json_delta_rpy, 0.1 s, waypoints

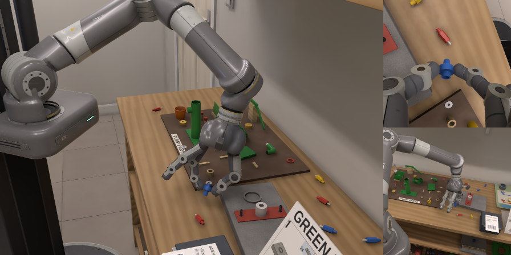R 558 14 75, -18 -29 -94, -98 -6 21, 19, tips 0 -24 176, 30 104 171, 0 19 178, -30 109 170. Camera 818 -793 675, -31 83 -46, 94 35 0

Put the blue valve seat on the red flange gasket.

{"arm": {"position": {"x": 42.3, "y": -4.2, "z": 9.6}, "rotation": {"roll": 10.8, "pitch": 2.2, "yaw": 7.2}, "grip": 0.03, "thumb": {"thumb_x": 0.0, "thumb_y": 8.0, "thumb_z": -2.0}, "index": {"index_x": 0.0, "index_y": -7.0, "index_z": 4.0}, "middle": {"middle_x": 0.0, "middle_y": -12.0, "middle_z": -4.0}, "ring": {"ring_x": 0.0, "ring_y": 0.9, "ring_z": -1.0}}}
